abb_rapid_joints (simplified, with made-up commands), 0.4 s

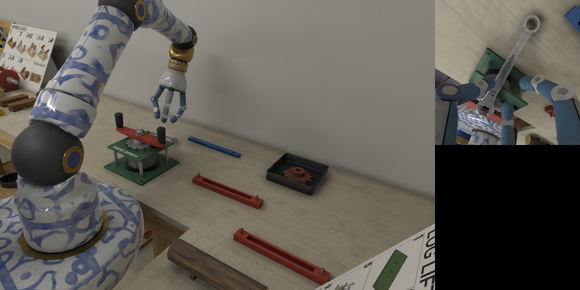R joints -26 44 -1 70 8 86 97, 480 240 117, -37 -4 -93, 28 -96 -8, 39, tips 0 -28 146, 24 14 146, -24 14 147. Torso joints 534. Base. Camera -86 -556 517, 63 63 -46, 71 -70 3
MoveAbsJ [-26.4,44.0,-0.8,70.3,8.0,86.2,96.6], v10, fine, tool0;
g_MoveTo 39.1;
Set_thumb [0.0,-27.7,146.5];
Set_index [23.7,14.0,146.4];
Set_middle [-23.8,13.8,146.5];
Set_torso [534.4];
Set_base [0.0,0.0,0.0];

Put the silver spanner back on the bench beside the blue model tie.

MoveAbsJ [-28.8,58.1,-0.8,46.9,4.6,104.7,96.3], v300, fine, tool0;
g_MoveTo 38.9;
Set_thumb [0.0,-27.8,146.5];
Set_index [23.6,13.6,146.4];
Set_middle [-23.6,13.9,146.6];
Set_base [0.1,0.0,0.0];
